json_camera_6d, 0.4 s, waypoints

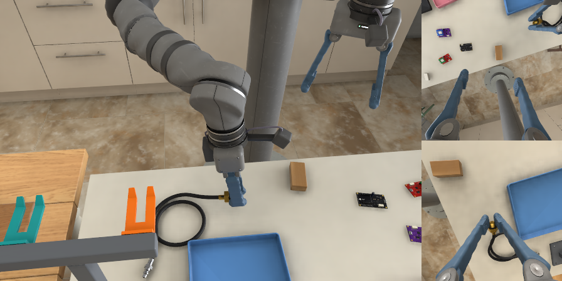R 53 109 670, 16 74 66, -2 67 -74, 11. L 249 -94 644, -3 73 68, -93 -27 25, 113. Camera 622, 0 -69 -72
{"right": {"position": [0.053, 0.109, 0.670], "rotation": [0.987, -0.100, -0.122, -0.024, 0.667, -0.744], "gripper": 0.011}, "left": {"position": [0.249, -0.094, 0.644], "rotation": [-0.373, 0.623, -0.687, -0.927, -0.275, 0.255], "gripper": 0.113}}

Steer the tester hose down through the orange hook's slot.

{"right": {"position": [0.008, 0.066, 0.582], "rotation": [0.812, -0.294, -0.504, -0.285, 0.554, -0.782], "gripper": 0.000}, "left": {"position": [0.145, -0.060, 0.597], "rotation": [-0.345, 0.235, -0.909, -0.912, -0.313, 0.265], "gripper": 0.090}}
